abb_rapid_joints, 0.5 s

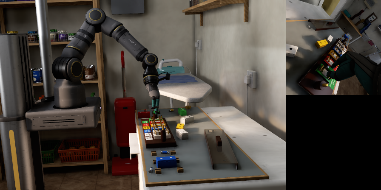R joints -54 36 -57 119 -4 41 97, 420 -69 73, 0 8 -100, -3 -100 -8, 1, tips 13 30 105, 13 51 105, 5 37 54. Torso joints 589. Base. Camera 304 -1425 399, 5 98 -18, 100 -6 -4
MoveAbsJ [-53.6,36.1,-56.8,119.2,-3.8,41.4,96.7], vmax, fine, tool0;
g_MoveTo 1.3;
Set_thumb [12.6,30.0,104.5];
Set_index [13.0,50.6,105.2];
Set_middle [5.5,37.0,53.6];
Set_torso [589.2];
Set_base [0.0,0.0,0.0];

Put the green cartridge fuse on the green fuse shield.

MoveAbsJ [-52.8,37.3,-55.4,119.7,-3.4,39.1,96.3], vmax, fine, tool0;
g_MoveTo 0.5;
Set_thumb [14.2,46.6,98.1];
Set_index [15.5,34.6,99.2];
Set_middle [5.4,37.0,53.5];
